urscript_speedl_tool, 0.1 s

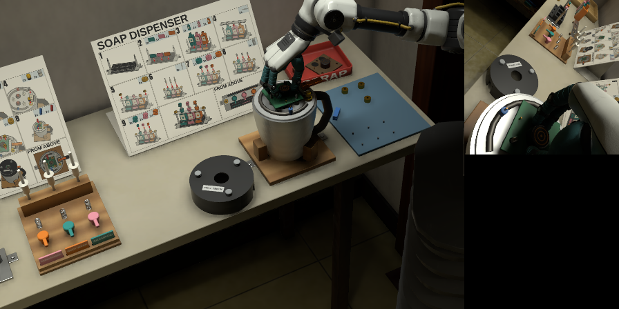R 36 1148 1381, 1 100 0, -93 1 -38, 26, tips 15 27 124, 24 67 125, 7 69 125, -10 43 56, -22 42 51. Base. Camera 2150, -5 70 71, 100 7 0

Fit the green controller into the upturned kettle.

speedl(in_tool([0.000, 0.000, 0.000, 0.00, 0.00, 0.00]), a=5)
rq_move(171)
set_thumb([-0.001, -0.014, 0.008])
set_index([0.000, 0.000, 0.000])
set_middle([0.000, 0.013, -0.003])
set_ring([0.000, 0.000, 0.000])
set_little([0.000, 0.000, 0.000])
set_base([0.000, 0.000, 0.00])
